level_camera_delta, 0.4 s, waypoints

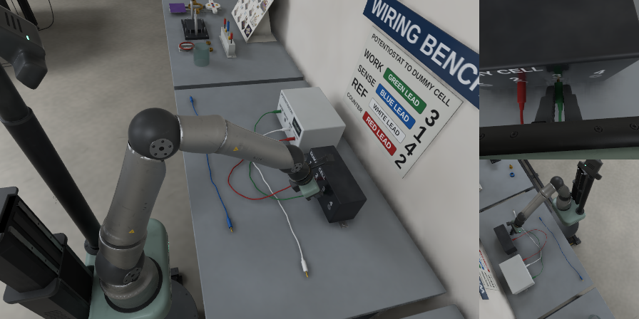R 293 736 535, 56 82 13, 22 0 -97, 11. Base. Camera 796, 5 74 67, 100 -7 0

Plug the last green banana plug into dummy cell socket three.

R510500502500500499489 B500500500
